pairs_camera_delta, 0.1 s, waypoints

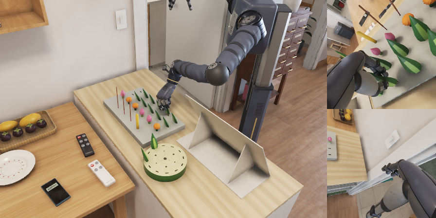R 101 -596 1632, -1 80 60, -100 -5 4, 96, tips 15 -12 123, 21 106 124, 4 106 125, -13 107 122, -28 104 102. L 13 -11 1462, 17 83 53, 81 -42 41, 7, tips 15 -35 125, 24 -55 126, 7 -57 125, -10 -40 62, -21 -39 57. Base. Camera 959, 2 -80 -60

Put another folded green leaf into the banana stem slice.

R: position x=+0 y=+0 z=+0 | L: position x=+1 y=-32 z=-24 rotation rx=+0.1 ry=+0.7 rz=+0.5 grip=-7 thumb thumb_x=+0 thumb_y=-5 thumb_z=-2 index index_x=+0 index_y=+2 index_z=+0 middle middle_x=+0 middle_y=+1 middle_z=-1 ring ring_x=+0 ring_y=+0 ring_z=+1 little little_x=+0 little_y=+0 little_z=+0 | base forward=+0 left=+0 turn_left=+0.0
